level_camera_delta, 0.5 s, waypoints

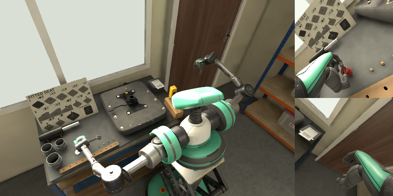R 423 862 1185, 11 99 9, -40 -4 92, 55, tips 15 12 125, 21 82 126, 4 82 126, -13 83 122, -28 85 109. L -401 1117 644, -3 100 3, 52 4 -85, 14, tips 18 -26 106, 18 -66 108, 7 -43 67, -9 -40 60, -21 -40 54. Base. Camera 1914, 1 71 71, 100 -2 0

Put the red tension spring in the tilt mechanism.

R500500500500500500501t500500500i500500500m500500500r500500500l500500500 L511453520500501500497t500498499i500503499m500499500r499499500l500500500 B500500500
